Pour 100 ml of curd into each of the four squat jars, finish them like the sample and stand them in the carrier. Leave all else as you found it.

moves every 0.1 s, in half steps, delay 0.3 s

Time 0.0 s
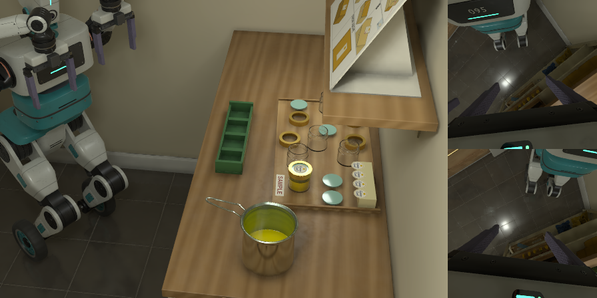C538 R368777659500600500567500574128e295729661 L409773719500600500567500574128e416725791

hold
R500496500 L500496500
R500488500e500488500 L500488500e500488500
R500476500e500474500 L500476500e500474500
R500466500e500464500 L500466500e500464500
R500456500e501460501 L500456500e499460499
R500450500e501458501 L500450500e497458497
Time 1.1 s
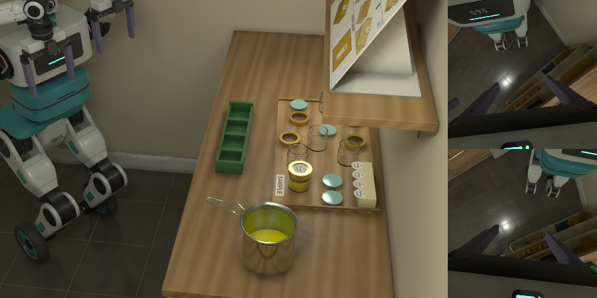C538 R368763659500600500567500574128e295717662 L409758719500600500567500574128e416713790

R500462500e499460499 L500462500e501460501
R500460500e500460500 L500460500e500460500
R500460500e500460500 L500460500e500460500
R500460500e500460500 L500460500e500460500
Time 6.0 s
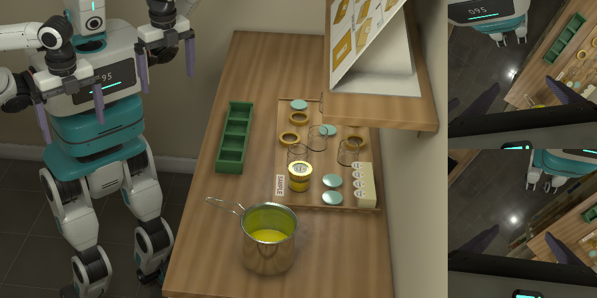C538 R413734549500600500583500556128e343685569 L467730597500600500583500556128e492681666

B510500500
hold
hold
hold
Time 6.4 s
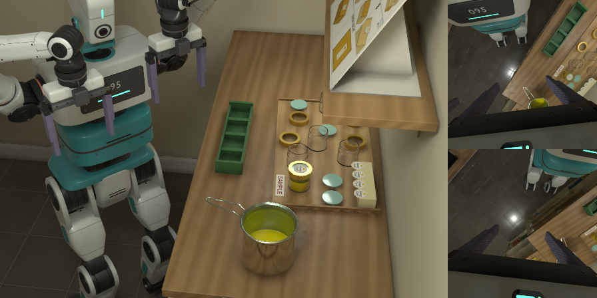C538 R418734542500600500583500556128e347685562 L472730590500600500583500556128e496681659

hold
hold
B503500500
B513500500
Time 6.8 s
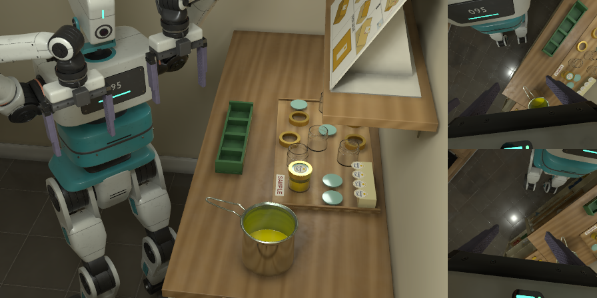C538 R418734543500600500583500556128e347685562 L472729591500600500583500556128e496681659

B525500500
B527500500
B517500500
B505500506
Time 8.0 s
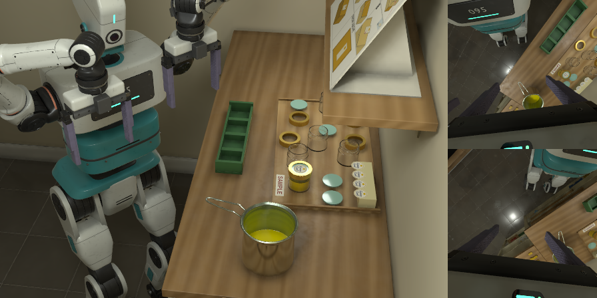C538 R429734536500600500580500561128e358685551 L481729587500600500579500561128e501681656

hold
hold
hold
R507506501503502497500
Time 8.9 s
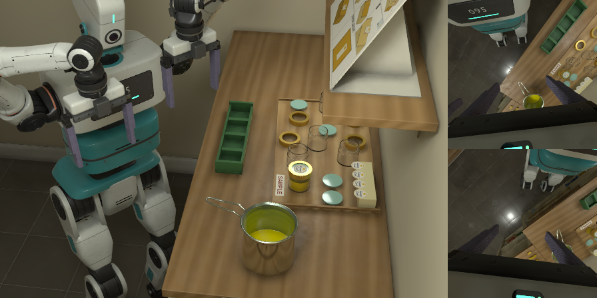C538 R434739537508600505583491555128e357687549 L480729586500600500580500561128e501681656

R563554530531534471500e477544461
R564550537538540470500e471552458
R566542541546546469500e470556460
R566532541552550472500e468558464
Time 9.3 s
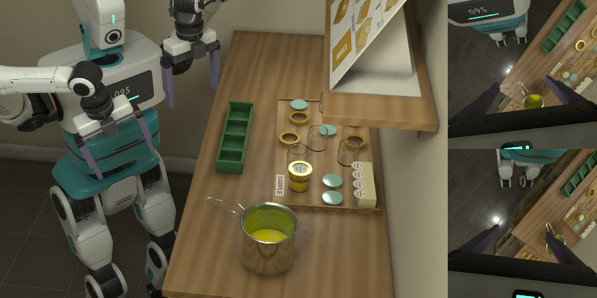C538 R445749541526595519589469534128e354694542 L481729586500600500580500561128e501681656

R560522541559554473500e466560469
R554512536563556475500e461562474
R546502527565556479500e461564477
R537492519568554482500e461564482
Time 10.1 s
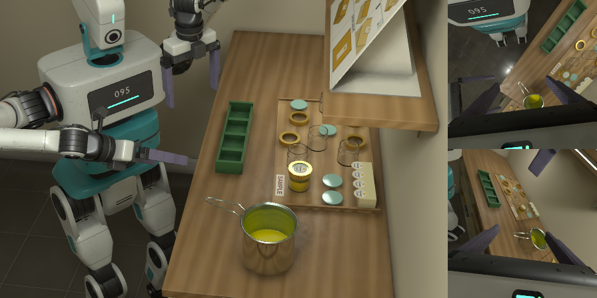C538 R468756555580545539558461428128e339719530 L481729586500600500579500561128e501681656

R501490484547532492500
R498494484537526494500
R497496489527518495500
R497498492518512495500
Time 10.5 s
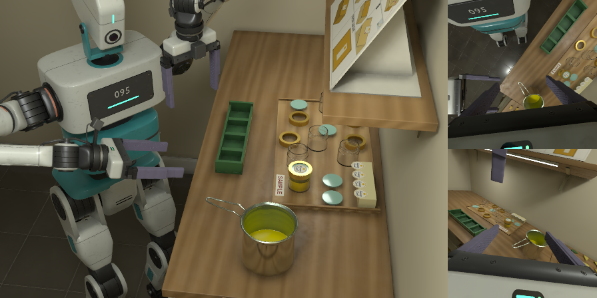C538 R469754552593525528530494405128e332728530 L481729586500600500579500561128e501681656

hold
hold
hold
R500500500500500500500
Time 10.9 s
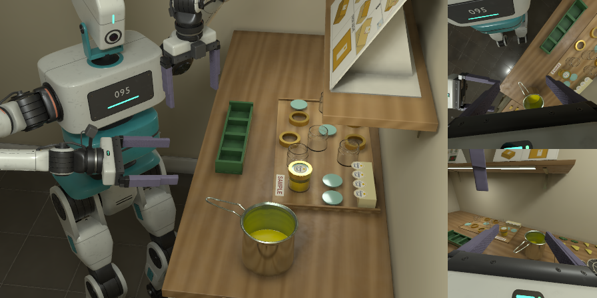C538 R469753550596518522521507402128e330731531 L480729586500600500580500561128e501681656

R504500499
R510498496503504500500
R517498491507508498500
R525498488511510497500
R534496485514514497500
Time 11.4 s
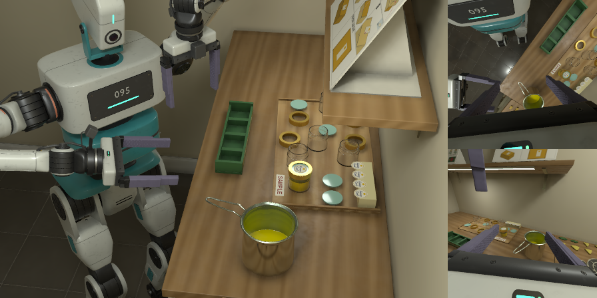C538 R470753549596518520519509402128e331731530 L480729586500600500580500561128e501681656

R541494484517518494500
R545494482520520491500e546502481
R548494479524522490500e553504479
R549494481529524487500e562508479
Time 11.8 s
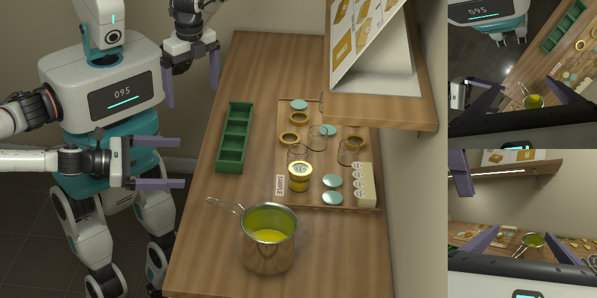C538 R478752546599512510508520402128e337731527 L481729587500600500580500561128e501681656

R549496481532526484500e568514479
R548496482534528482500
R544496484538528481500
R535500487541528481500e579528490
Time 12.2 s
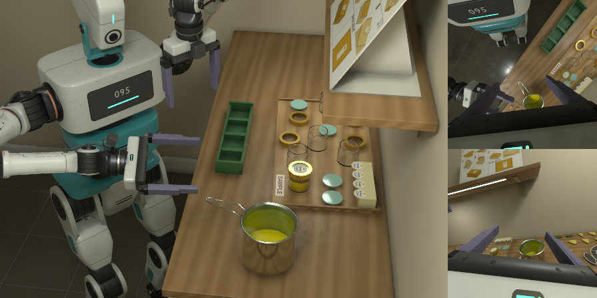C538 R489751542600501493493542409128e351732523 L480729586500600500579500561128e501681656

R528504488542528479500e582532496
R520508491542530477500e582544499
R511512491543530475500e578548503
R503516494543530475500e577546507
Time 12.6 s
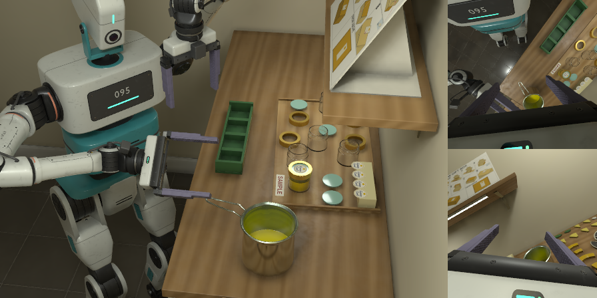C538 R497751539595492471484570430128e368739520 L481729587500600500579500561128e501681656

R494520497542530477500e571550513
R489524500541528478500e564552517
R482528502539526479500e560544522
R477528503535526481500e556540523
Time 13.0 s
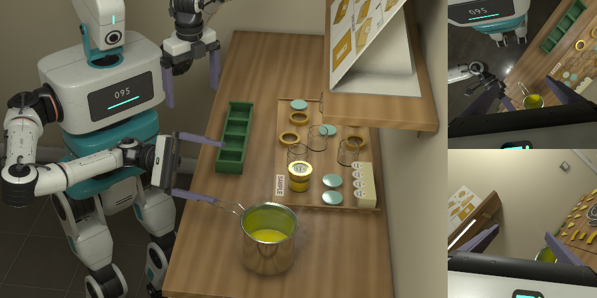C538 R497755538584490448487591461128e385749522 L480729586500600500580500561128e501681656

R476526505531524485500e546542525
R477524506527522487500e537538522
R479522505521518490500e531526519
R482518505515514493500e524518515
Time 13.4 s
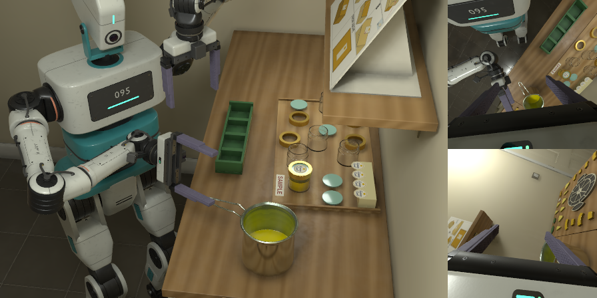C538 R492761539572495431495599488128e396759526 L480729586500600500580500561128e501681656

R487512504511510494500
R493506504506506497500
R497504500503502500500
hold
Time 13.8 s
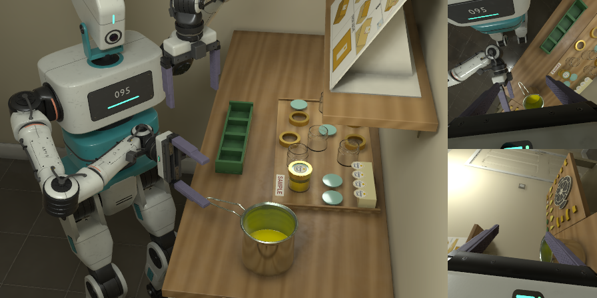C538 R489765541565499424500600499128e402764530 L481729586500600500579500561128e501681656

R500500500
hold
R500502500500500500460
R500516500500500500460
R501536501500502500460
R501554501
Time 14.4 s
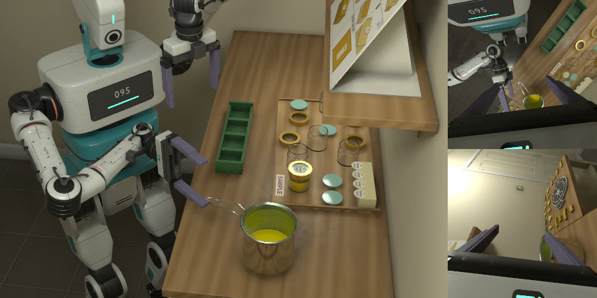C538 R488765541565500424500600500128e402765530 L480729586500600500580500561128e501681656

R501566501
R501570501500502500467e500530511
R503572503e503530514
R506572503e502534516
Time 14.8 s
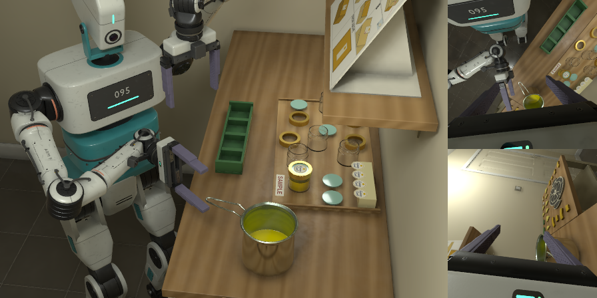C538 R489776541564500423500600500088e402771532 L481729587500600500580500561128e501681656

R510566504500502500468e505534518
R524546512e520524525
R541526520
R551512525
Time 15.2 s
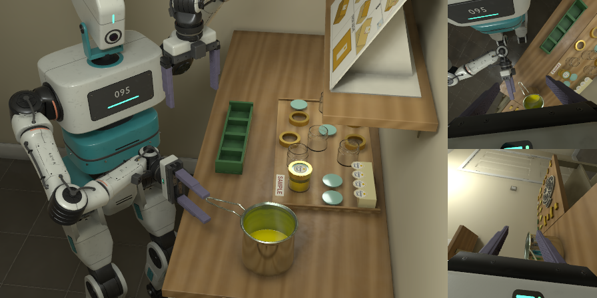C538 R490790541563500422500600500066e403778536 L481729586500600500579500561128e501681656

R551504525
R543500522
R536500518
R520500511
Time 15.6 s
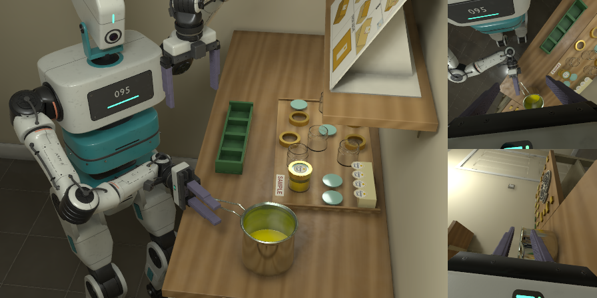C538 R499795546562499422500600499044e411781543 L481729586500600500579500561128e501681656

R506500503
hold
R500500500500498500460
R500500500500500500460
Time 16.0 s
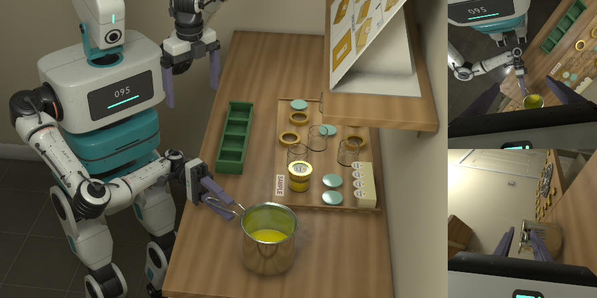C538 R505796549562500422500600500044e414781546 L481729587500600500580500561128e501681656

R500500500500500500460
hold
R500500500500500500464
hold
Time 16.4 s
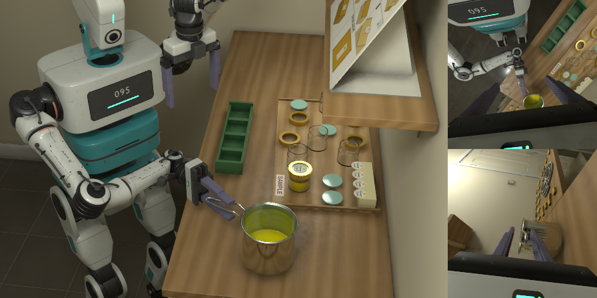C538 R505796549562500422500600500044e414781546 L481729586500600500580500561128e501681656

hold
hold
hold
hold
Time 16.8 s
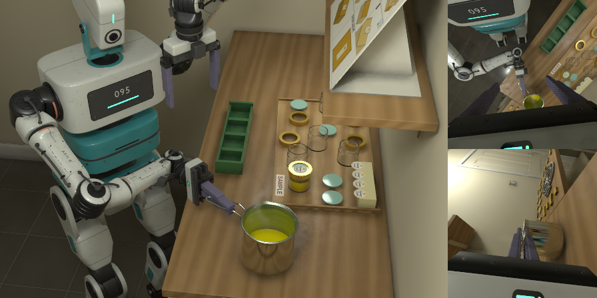C538 R505795549563497422503600498006e414782546 L480729587500600500579500561128e501681656

R500484500504500504500e504484493
R500464500501500501500
R497440500499500499500
R497422500493500490500
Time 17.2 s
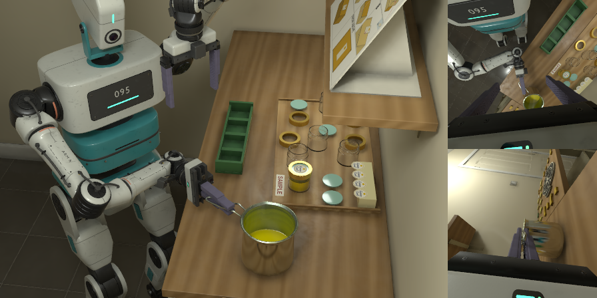C538 R505795549563497422503600498006e414781546 L480729587500600500579500561128e501681656

R500418500490500482500
R501430499490500479500
R501458499
R499480499
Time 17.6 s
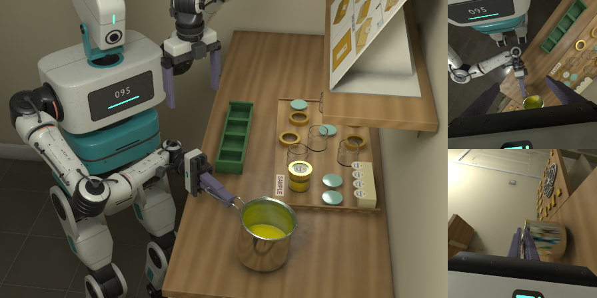C538 R505782549563499422500600499007e415775543 L481729586500600500580500561128e501681656

hold
hold
R499490501493502487500
R500490500491502486500e506496503
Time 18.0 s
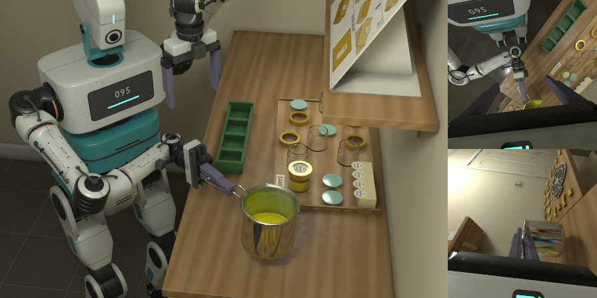C538 R505778549563497422503600498006e415774543 L481729586500600500580500561128e501681656

R500490500491500486500
hold
R497488500496498493500 L506504500497500500460
R496482496499496499500 L521514495493498499460
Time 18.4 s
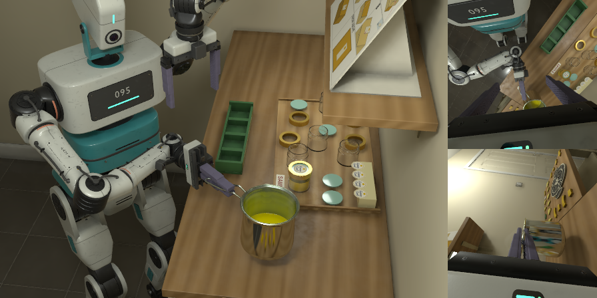C538 R505778549562495422505600497006e416773543 L481729586500600500579500561128e501681656

R496474490501494504500 L544526492489494497460
R496468487503492511500 L566538486483492497460
R496466487503490514500 L580548483480490498481
R494464486503490514500 L586552483477490498500e562546540
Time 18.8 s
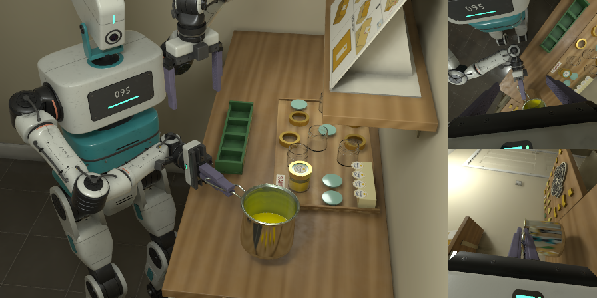C538 R505777548565499424501600499006e414771540 L484732585501600497579502562116e505683659

R493464485505490515500 L586550483476490496500
R494464486505490515500 L586548483476490496500
R493462482503486508500 L585548482477490495500
R491460472499478499500 L585550482477490495500
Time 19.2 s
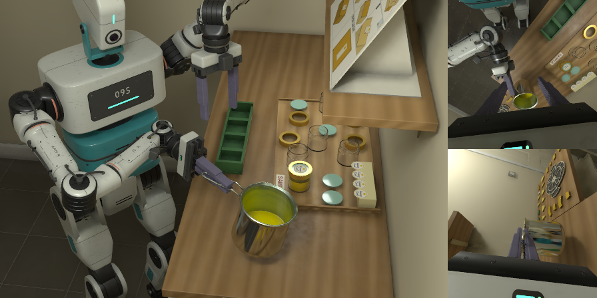C538 R504772545570518430482598506006e408763534 L502743581503598481574510566086e517692668

R487456462494474494500 L586550480477490498500e532544539
R485456461493472493500e409484462 L586548480477490498500e533552535
R487460465493472493500e409488471 L586548483477490495500e536564532
R488460466494470492500e410488478 L587548484477490495500e530560532
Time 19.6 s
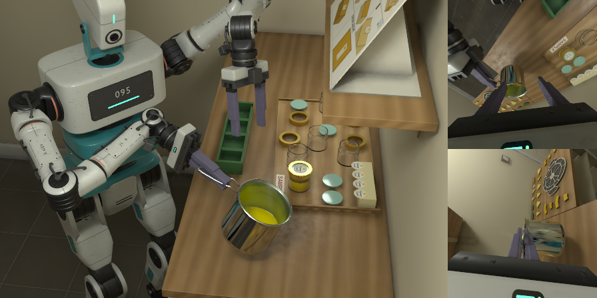C538 R501764539578529445469595506006e394757525 L524755576508592463569522569086e526702676

R487458465496470493500e412486487 L587546484476488496500
R484458465496470493500e422484491 L586546483476488496500e522556524
R484462465494472492500e431484497 L586546483477490495500e520560519
R485470466494472492500e439484503 L587548484477490495500
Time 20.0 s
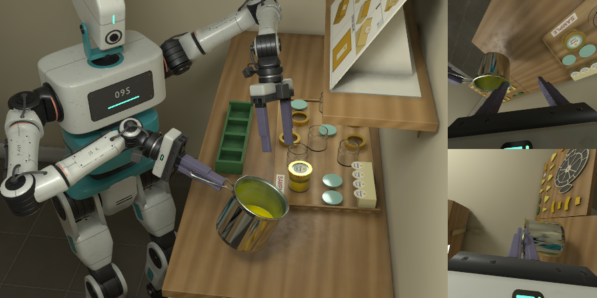C538 R499758532588529463468595498006e373752520 L542765573513586450565531570086e532715683

R485478469496470493500e452484504 L587546484476490496500
R485482469497472492500e466490503 L583542486477490498500
R487480465497474489500e479508502 L580540486479490496500
R484484462498476490500e493534502 L578542486479490496500
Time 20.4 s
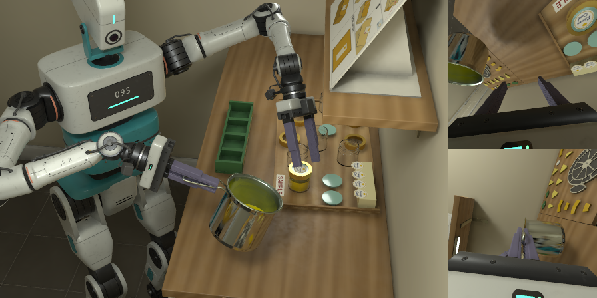C538 R496753524594530485468594488006e358745520 L561776569519575437560542568086e536727686

R484484462498476490500 L572540486480490498500
R485484461497474489500 L558528489486492497500
R485484463498472490500 L539516494490496496500
R484486468498472493500 L518506498494498497500
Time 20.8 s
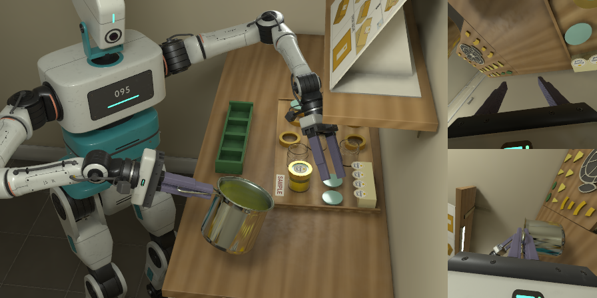C538 R492752517595531506470594481006e355749520 L579786566526564428556551565086e537733685

R485490472496474496500
R487504479490480502500
R490516485485486507500
R490522485482488510500
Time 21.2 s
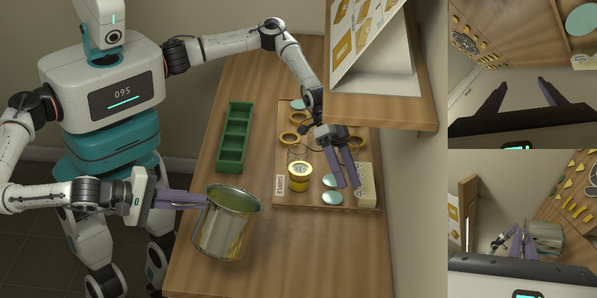C538 R488752507590534528475592470006e363754520 L586789564529559424555554563086e538735684

R490520485485486510500e544468501
R491516486489488509500e540470502 Le500500497
R494510492492494503500e530482501
R494504497496500499500e518498501 L500502503e497506503
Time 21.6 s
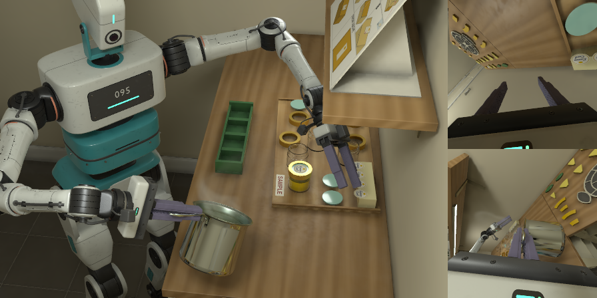C538 R486757503583547532469584456006e371749520 L586789564529559425555554563086e538734683

hold
hold
R499490501503500497500
R497492500506498500500
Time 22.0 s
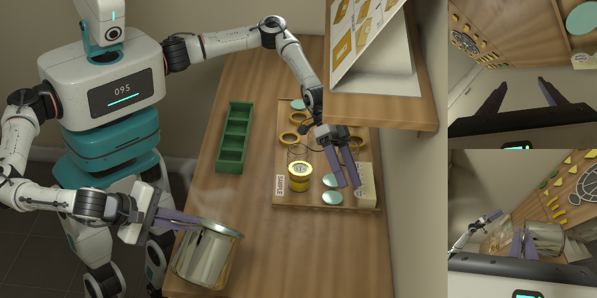C538 R485760501578553532467579448006e372748520 L586790564529559425555554563086e538735683

R499494501504500499500
hold
R499492501503500497500
hold
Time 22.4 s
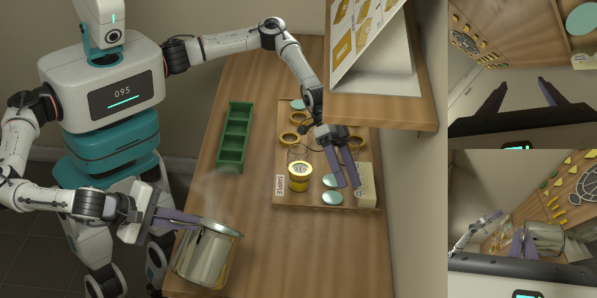C538 R484760501577554533466580450006e373747520 L586789564529559425555554563086e538735683

hold
hold
R497492500
R497490500
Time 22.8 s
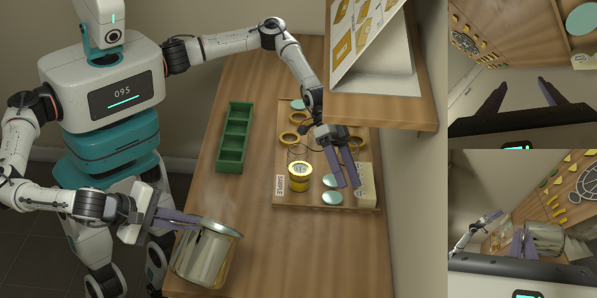C538 R485760502577554533466580450006e374747520 L586789564529559425555554563086e538735683

R497490503 L497498503
hold
hold
R499492501
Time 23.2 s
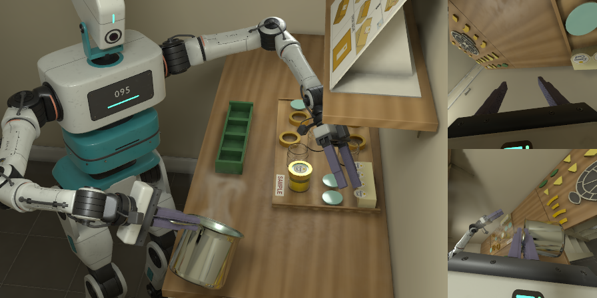C538 R485760501577554533466580450006e373747520 L586789564529559425555554563086e538735684

L500498500
L497498500499500501500
L493498496496500504500
L484498490494498509500
L476496485492498514500
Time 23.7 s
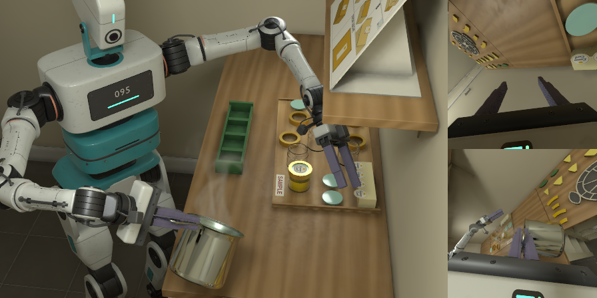C538 R485760502577554533466580450006e373747520 L586789564529559424555554563086e538735684

L466496478486498520500
R499492501 L458494471483496526500e503520497
L450488466481496531500
L443486464477496539500
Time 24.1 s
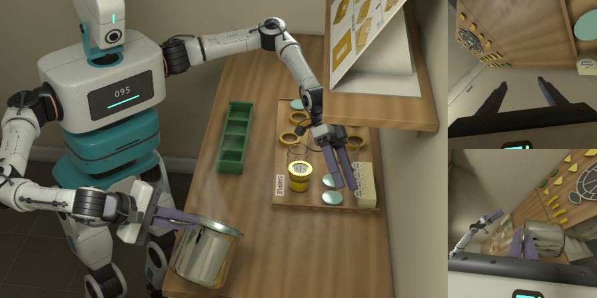C538 R485760502577554533466580450006e373747520 L582789561525557422549562561086e538736683

L439480463474494544500
L439476463474492550500e503528497
L437470462473490557500e503534497
L440464467471488561500
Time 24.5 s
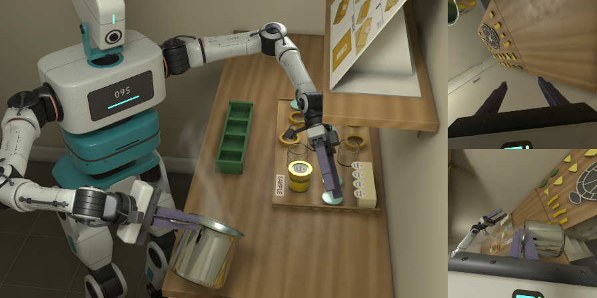C538 R485760502577554533466580450006e373747520 L569786552512547413524584549086e539740682

L444458471470488566500
L451454475469488573500
L461452482472486578500
L474452489472484581500
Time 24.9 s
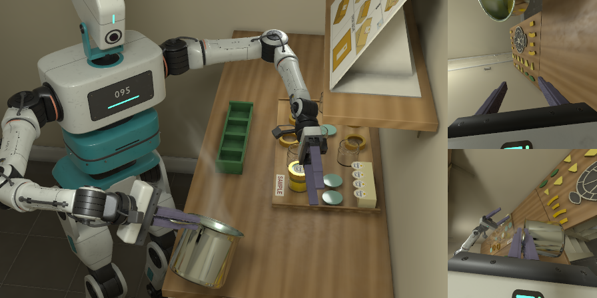C538 R485760502577554533466580450006e373747520 L556778544502531405477593529086e539747682

L484452496472482584500
L497458503475482590500
L509462511475482592500
L517472519476482594500
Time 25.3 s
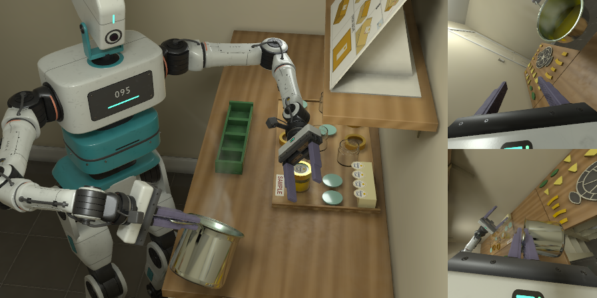C538 R485760502577554533466580450006e373747520 L550768541502510401423564505086e539756683

L527484526478482592500
L534492531479480594500
L536504538480480595500e483540523
L536514543482482594500e481540529
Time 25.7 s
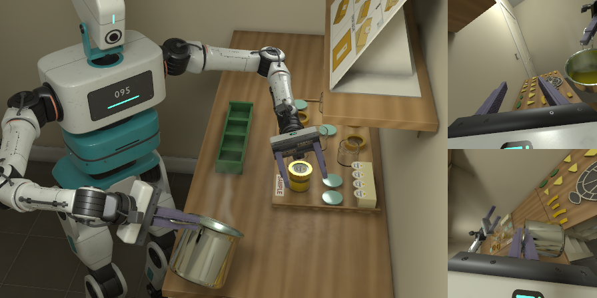C538 R485760502577554533466580450006e373747520 L554763545514498401401496486086e536765687

L533526546483482592500e479536530
L531532549486482589500e479530530
L522538549487482588500e479526530
L515542551487482585500e478522532
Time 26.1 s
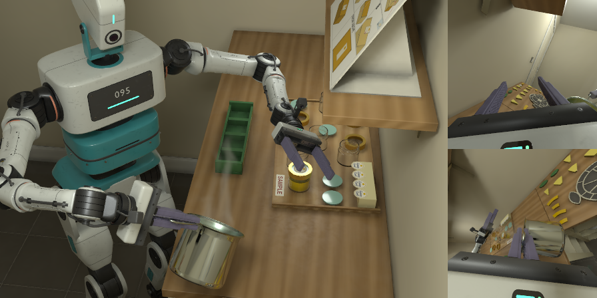C538 R485760502577554533466580450006e373747520 L561765553528500404426436479086e532772693

L507542551490484582500e478518532
L498542551491486578500e478514532
L490542548494486572500e479510533
L482540547496486568500e479508530
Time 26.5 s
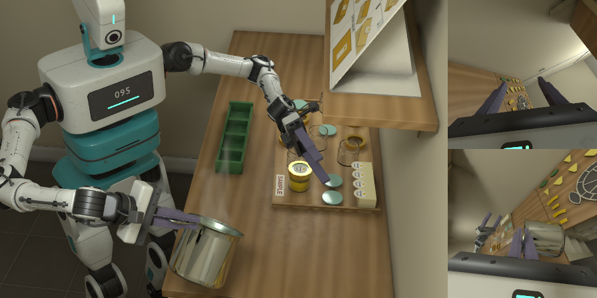C538 R485760502577554533466580450006e373747520 L566774564537513408486403480086e528777700

L477536544496488565500e481504529
L471532542497490561500e482502527
L468528539500490555500e483500526
L467522535499492550500e485496524
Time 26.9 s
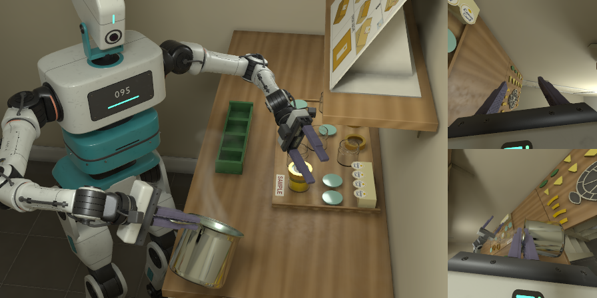C538 R485760502577554533466580450006e373747520 L562785575533531411547413487086e523778707

R499492501504500499500 L467518532501494545500
L465516530502494541500
L467512526502494535500e489496517
L469508523502496530500e492492517
